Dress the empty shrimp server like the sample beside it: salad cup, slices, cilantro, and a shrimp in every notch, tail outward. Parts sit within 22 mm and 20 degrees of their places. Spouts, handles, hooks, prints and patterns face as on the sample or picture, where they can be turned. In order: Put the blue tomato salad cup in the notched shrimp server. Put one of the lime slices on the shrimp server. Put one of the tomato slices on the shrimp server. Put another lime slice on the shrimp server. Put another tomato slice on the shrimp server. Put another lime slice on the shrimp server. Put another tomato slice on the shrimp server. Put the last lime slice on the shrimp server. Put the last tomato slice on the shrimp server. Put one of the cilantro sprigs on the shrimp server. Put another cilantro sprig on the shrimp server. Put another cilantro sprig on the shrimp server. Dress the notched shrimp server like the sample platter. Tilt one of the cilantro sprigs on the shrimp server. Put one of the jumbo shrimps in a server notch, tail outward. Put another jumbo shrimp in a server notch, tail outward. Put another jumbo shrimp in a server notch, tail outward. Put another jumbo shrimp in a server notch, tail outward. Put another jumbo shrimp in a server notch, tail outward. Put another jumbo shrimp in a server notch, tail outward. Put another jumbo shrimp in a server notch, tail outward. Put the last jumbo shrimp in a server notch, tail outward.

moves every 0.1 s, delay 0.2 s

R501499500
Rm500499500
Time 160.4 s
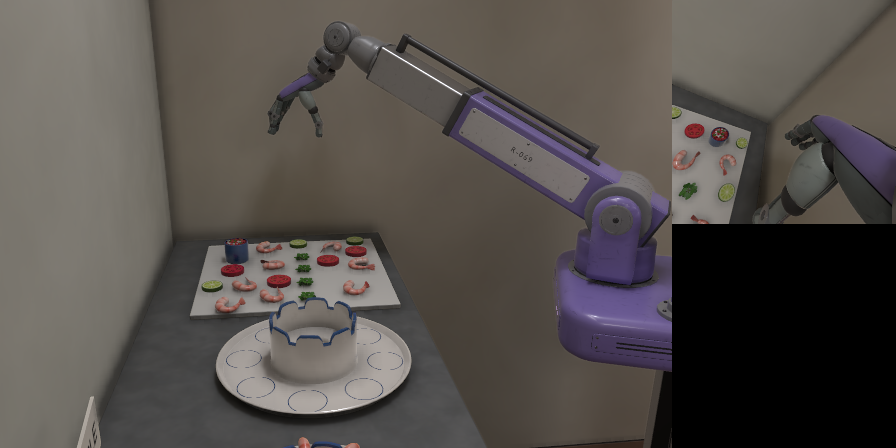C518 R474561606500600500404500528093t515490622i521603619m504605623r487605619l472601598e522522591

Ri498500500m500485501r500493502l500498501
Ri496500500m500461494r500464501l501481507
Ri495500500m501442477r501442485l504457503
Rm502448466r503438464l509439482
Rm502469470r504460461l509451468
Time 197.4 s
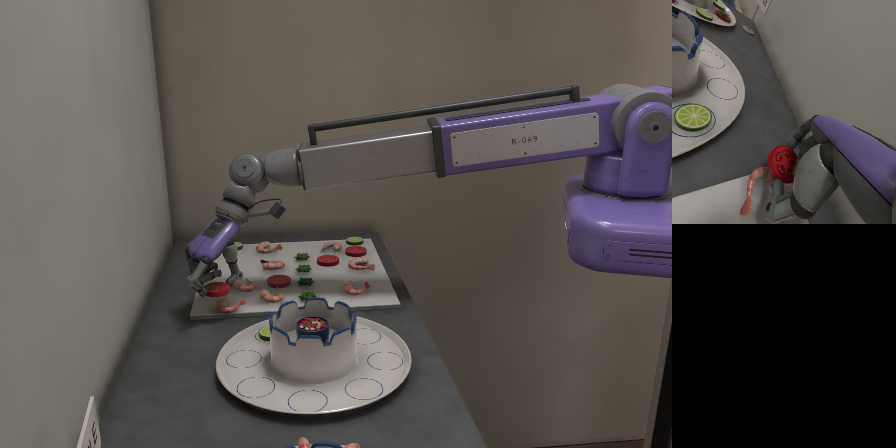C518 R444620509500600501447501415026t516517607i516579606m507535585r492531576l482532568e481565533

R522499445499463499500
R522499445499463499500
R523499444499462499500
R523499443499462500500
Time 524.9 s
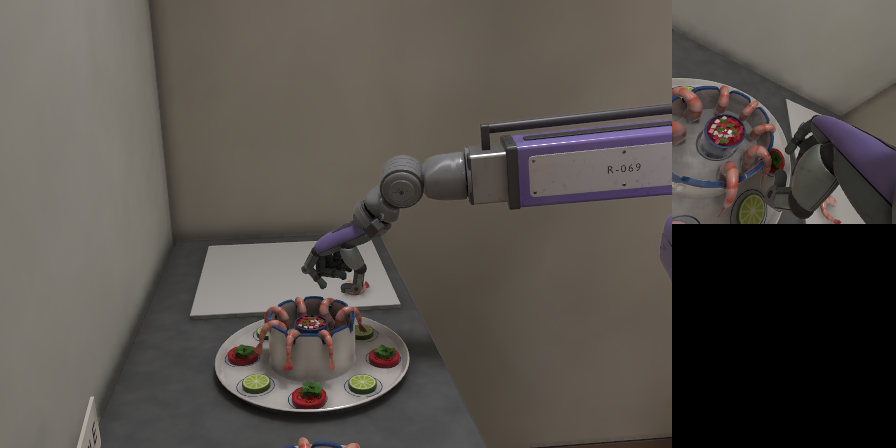C518 R497611495500600500408500540010t518527604i518568605m506536587r492532578l482532570e549558484

hold
R501508495500501500500t500501500
R502516491t499503499i500498499m500500499r500499499l500500499
R502519492500501500500t500501500i500499500m500500501r499500500l500500501
R501515497t500501500m500500501
R501509500t500503499i500496499m500499498r500499498l501500499
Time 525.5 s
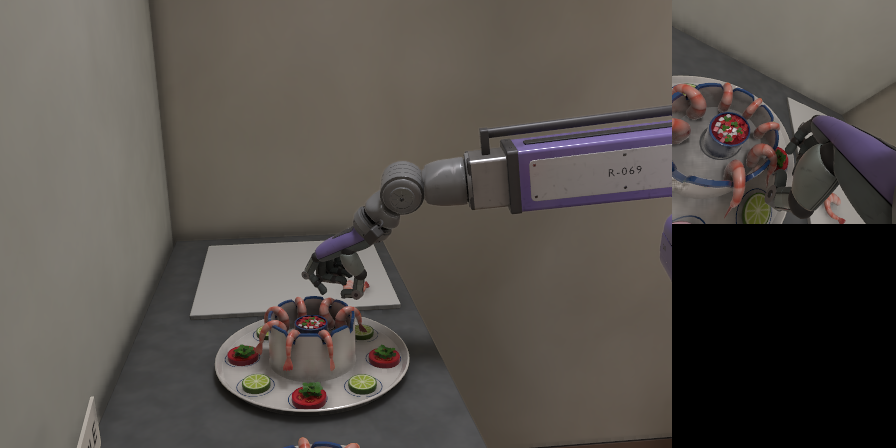C518 R497615493500600500409500540008t518529603i518567604m506536586r492531578l482532570e549562482

Rt500500501i500499500m500500499r500500499l501501500
Rt500501500i500498500
Rt500499501i500501501m500501501
Rl500500501
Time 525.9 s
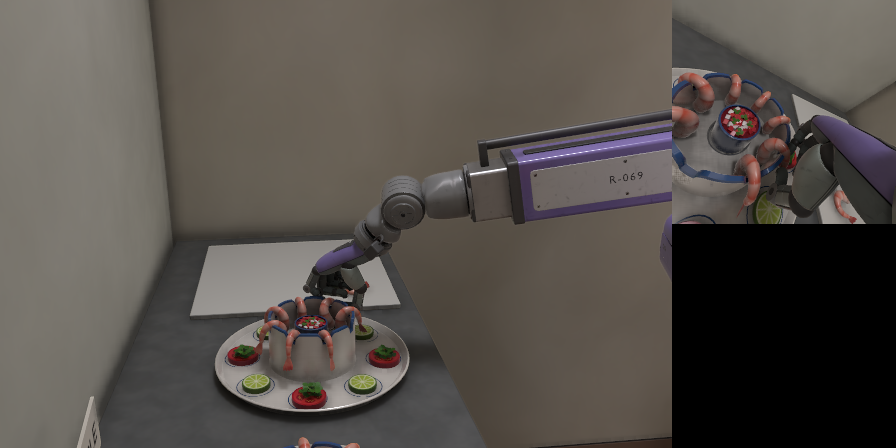C518 R497619492500600500409500541007t518530604i518566605m506536586r491532578l482532570e549564481

Rt500502500i500497500
R499499501t500505500i501495499
hold
R499499501i501495499
R499499501t500502500i500495499
hold
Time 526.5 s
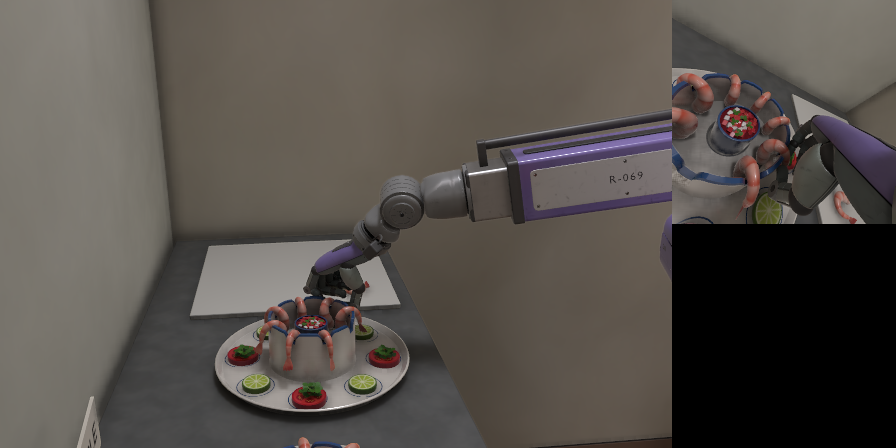C518 R497619493500600500409500541000t518534604i519561604m506537586r491532578l481532570e548564482

R500500502500499501500t500502500i501496499
R501500503500498502500t500503500i501496499
R501501503501496502500t500500499i500499499
R501501503501495502500m500499498r500499498l501500498
